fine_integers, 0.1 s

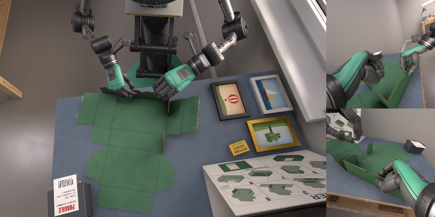R 492 -42 876, 7 50 -86, 99 6 12, 0, tips 19 39 122, 21 50 124, 8 49 124, -12 46 120, -27 49 110. L 520 67 975, 15 -57 -81, -67 55 -51, 2, tips 17 -43 119, 21 -57 122, 4 -63 123, -12 -67 122, -28 -69 110. Base. Camera 881 112 1626, -40 -3 -92, -8 100 0
49171,-4209,87571,-18662,-20516,-6288,0,1899,3867,12190,2126,5033,12449,754,4857,12409,-1204,4599,12019,-2740,4853,10962,52046,6721,97515,11184,-26852,9355,179,1672,-4348,11935,2089,-5749,12248,408,-6304,12344,-1238,-6655,12184,-2807,-6934,10962,0,0,0

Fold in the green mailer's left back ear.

49151,-4223,86526,-18729,-20455,-6046,0,2139,7484,10030,1903,2787,11165,471,3780,11803,-1137,4284,11864,-2733,4847,10961,51459,6005,96267,13086,-25568,8486,2414,1534,-2725,12404,2080,-6661,12507,409,-6613,12513,-1240,-6700,12189,-2799,-6918,10960,0,17,-1
